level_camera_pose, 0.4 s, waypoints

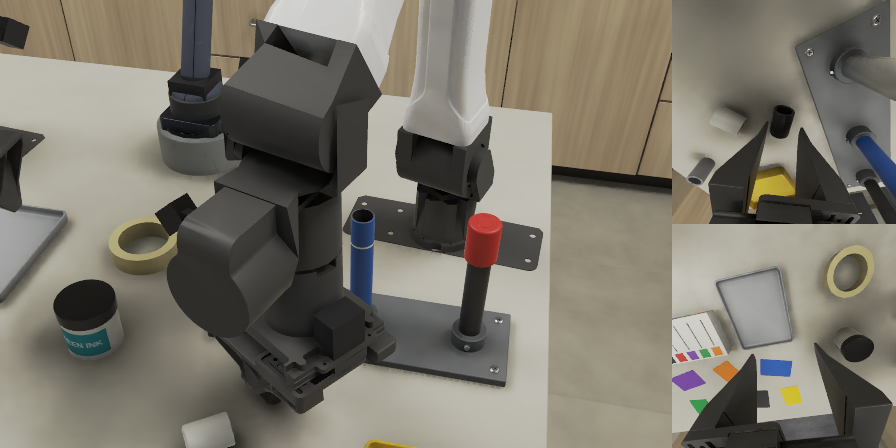R -319 395 540, 1 100 0, 98 -1 -22, 75. L -52 470 405, 2 100 -6, 75 3 66, 40. Camera 499, 0 62 78, 100 0 0
R420599385501600500598499478075 L487618351502600494575503566040

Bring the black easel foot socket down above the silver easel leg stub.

L488619351486598514574501567040
